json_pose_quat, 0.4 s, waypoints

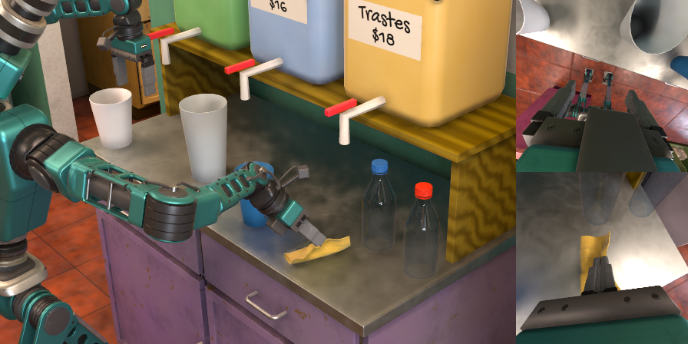R 449 -538 849, 50 -43 -75, -34 -90 28, 2. L 434 12 1072, 0 0 -100, 0 -100 0, 94. Camera -725 -1549 1841, 62 63 -47, 69 -72 -5
{"right": {"position": [0.449, -0.538, 0.849], "rotation": [0.189, 0.927, -0.125, 0.297], "gripper": 0.002}, "left": {"position": [0.434, 0.012, 1.072], "rotation": [0.000, 1.000, 0.000, 0.000], "gripper": 0.094}}

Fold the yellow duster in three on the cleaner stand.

{"right": {"position": [0.460, -0.511, 0.836], "rotation": [0.271, 0.917, -0.093, 0.276], "gripper": 0.000}, "left": {"position": [0.434, 0.012, 1.071]}}
